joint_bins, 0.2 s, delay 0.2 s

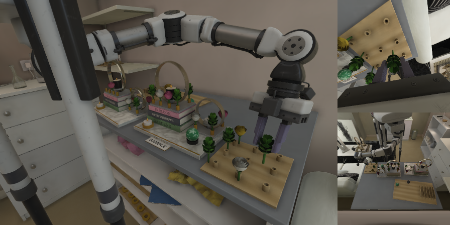R joints 42 102 105 86 62 78 -79, 264 -535 100, -19 16 -97, -68 -74 1, 36. Torso joints 664. Base. Camera -133 -405 351, 88 26 -39, 25 -96 -7

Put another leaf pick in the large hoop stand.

103 137 109 155 130 139 151 75 127 128 128 128
